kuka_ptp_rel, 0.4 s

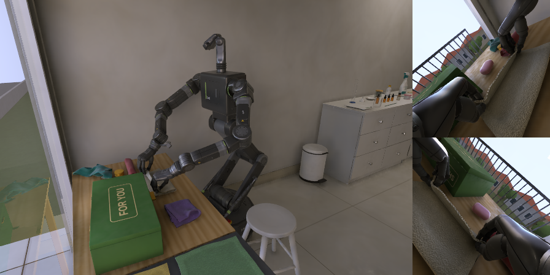R joints 60 13 -91 71 15 -48 72, 572 20 733, 17 5 -98, 95 26 18, 1, tips 16 41 123, 21 57 125, 4 57 124, -12 53 122, -28 55 109. L joints 44 41 -59 67 90 -25 -38, 588 233 733, 21 -16 -96, -77 58 -26, 0, tips 14 -45 122, 18 -56 126, 3 -54 123, -12 -49 122, -27 -51 109. Torso joints 297. Base. Camera 1001 1274 1419, -53 -77 -35, -82 57 -1

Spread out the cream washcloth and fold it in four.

R: PTP_REL {A1 0.04, A2 0.00, A3 0.01, A4 0.02, A5 0.05, A6 -0.03, A7 -0.03}
R: GRIP(3.3)
R: SET_thumb({thumb_x -1.2, thumb_y -14.6, thumb_z 4.2})
R: SET_index({index_x 0.7, index_y 9.1, index_z 1.9})
R: SET_middle({middle_x -0.1, middle_y 3.5, middle_z 0.8})
R: SET_ring({ring_x 0.0, ring_y 7.2, ring_z 0.0})
R: SET_little({little_x -0.1, little_y 5.6, little_z -0.5})
L: PTP_REL {A1 0.10, A2 0.05, A3 -0.03, A4 0.11, A5 -0.15, A6 -0.06, A7 0.24}
L: SET_thumb({thumb_x -2.9, thumb_y 26.7, thumb_z 13.0})
L: SET_index({index_x 0.7, index_y -17.4, index_z 6.6})
L: SET_middle({middle_x -0.2, middle_y -7.9, middle_z 3.4})
L: SET_ring({ring_x 0.0, ring_y -8.2, ring_z 0.0})
L: SET_little({little_x 0.0, little_y -8.7, little_z 0.0})
